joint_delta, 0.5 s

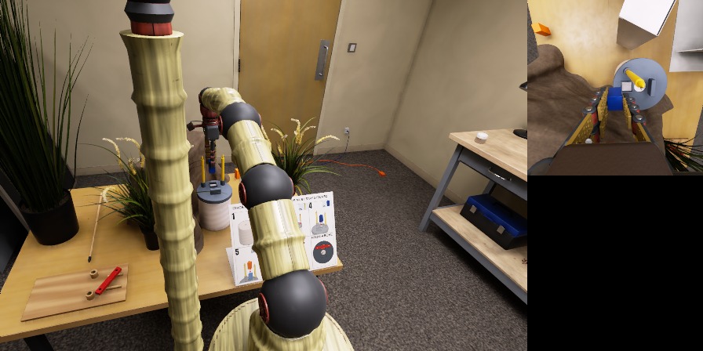R joints -13 53 10 42 0 75 91, 824 186 282, 0 -1 -100, -98 -21 1, 25. Torso joints 235. Base. Camera -303 134 943, 83 -13 -54, -11 -99 7

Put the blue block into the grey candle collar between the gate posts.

R499507501496500491505490
